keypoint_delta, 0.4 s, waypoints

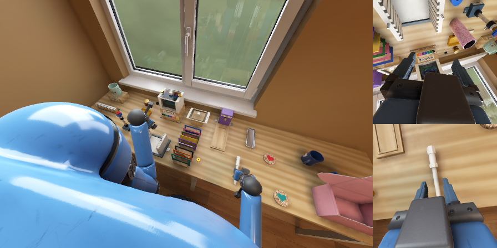R 318 768 222, 19 84 51, 94 0 -35, 40. L -233 598 474, -8 83 55, -80 -38 46, 94. Base. Camera 842, 0 80 61, 100 0 0

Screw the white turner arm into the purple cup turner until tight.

R516557538500500500500500499 L500500500 B500500500
